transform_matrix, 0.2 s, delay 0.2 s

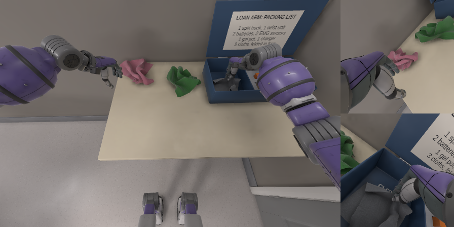R 642 -295 815, 1 0 -100, 100 3 1, 1, tips 13 36 126, 20 50 125, 4 53 126, -13 47 122. L 564 240 871, 0 0 -100, -94 34 0, 50, tips 15 -14 124, 21 -79 126, 4 -80 126, -12 -80 122. Base. Head 0 60. Camera 156 0 1285, 50 0 -87, 0 -100 0
right matrix: -0.034 0.999 0.013 0.642 0.999 0.034 0.003 -0.295 0.003 0.013 -1.000 0.815; gripper: 0.001; thumb: 0.013 0.036 0.126; index: 0.020 0.050 0.125; middle: 0.004 0.053 0.126; ring: -0.013 0.047 0.122
left matrix: -0.341 -0.940 0.002 0.564 -0.940 0.341 0.001 0.240 -0.001 -0.002 -1.000 0.871; gripper: 0.050; thumb: 0.015 -0.014 0.124; index: 0.021 -0.079 0.126; middle: 0.004 -0.080 0.126; ring: -0.012 -0.080 0.122
base: 0.000 0.000 0.000
head: -0.001 1.049

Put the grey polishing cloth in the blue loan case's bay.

right matrix: -0.035 0.999 0.029 0.651 0.999 0.034 0.004 -0.296 0.003 0.029 -1.000 0.809; gripper: 0.000; thumb: 0.017 0.061 0.117; index: 0.020 0.039 0.121; middle: 0.005 0.045 0.123
left thumb: 0.015 -0.014 0.125; middle: 0.004 -0.080 0.125
